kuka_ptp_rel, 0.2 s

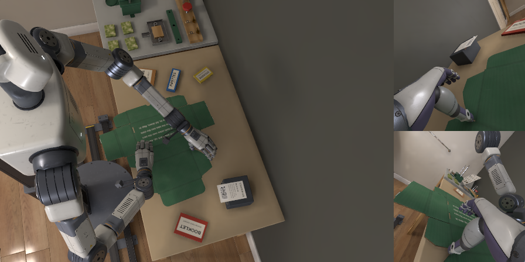R joints -6 30 -42 95 91 -36 -88, 300 -8 818, 9 46 -89, 16 87 46, 89, tips 9 -5 124, 21 100 125, 4 99 125, -12 100 122, -28 100 105. L joints 41 13 -83 60 25 -7 26, 566 -67 813, 22 -26 -94, -60 72 -34, 90, tips 15 6 125, 21 -99 125, 4 -99 125, -12 -100 122, -28 -100 105. Torso joints 866. Base. Camera 293 -519 2268, 18 35 -92, 96 -28 8

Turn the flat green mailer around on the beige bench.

R: PTP_REL {A1 -1.00, A2 3.00, A3 3.12, A4 -0.03, A5 4.40, A6 -2.37, A7 -3.37}
R: GRIP(93.7)
R: SET_thumb({thumb_x 2.1, thumb_y 0.1, thumb_z 0.9})
L: PTP_REL {A1 -0.83, A2 4.41, A3 -0.07, A4 4.69, A5 -0.29, A6 0.11, A7 -0.34}
L: GRIP(93.5)
